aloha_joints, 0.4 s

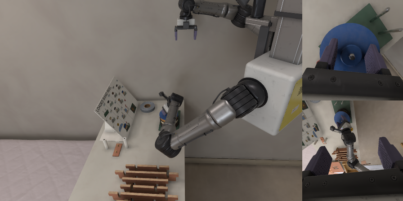R joints 114 7 -85 66 -68 103 -75, 546 29 574, 0 7 -100, -66 -75 -5, 94. L joints 34 37 -53 106 23 -75 -130, 549 197 121, 56 -3 -83, -5 -100 0, 56. Torso joints 453. Base. Camera -307 816 987, 70 -41 -59, -57 -81 -12
[0.594, 0.651, -0.917, 1.854, 0.407, -1.306, -2.264, 0.59, 1.993, 0.116, -1.491, 1.158, -1.192, 1.792, -1.309, 1.00, 0.453, 0.000, 0.000, 0.000]

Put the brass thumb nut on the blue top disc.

[0.557, 0.698, -0.868, 1.996, 0.435, -1.439, -2.196, 0.59, 1.991, 0.117, -1.491, 1.161, -1.193, 1.789, -1.307, 1.00, 0.455, 0.000, 0.000, 0.000]
